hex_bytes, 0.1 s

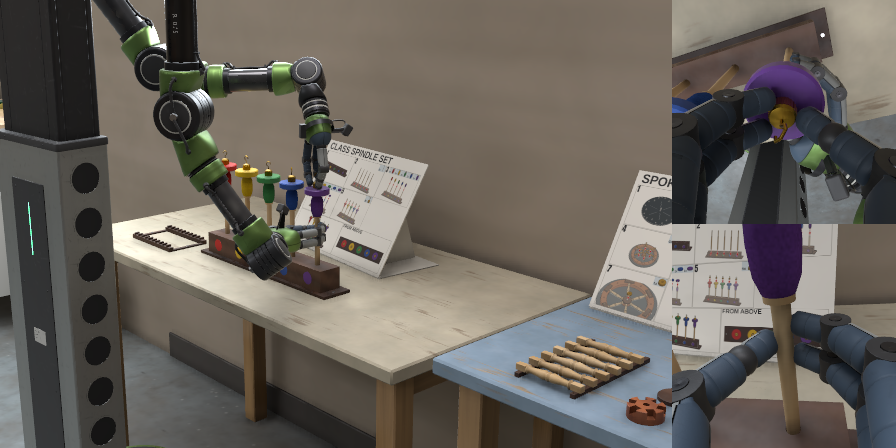R -49 595 2127, 65 0 76, 76 0 -65, 6, tips 0 -12 145, 12 12 146, -12 12 146. L -45 480 2131, -3 100 4, 33 4 -94, 14, tips 0 16 144, 12 -14 145, -12 -15 146. Base. Camera 740, 0 26 96, 100 0 0

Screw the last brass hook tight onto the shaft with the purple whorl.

8057FD8007787FB802FFF80080080080080080080080080080C8007FB7FD7F35C3E5180081A807800800800800800800800800800
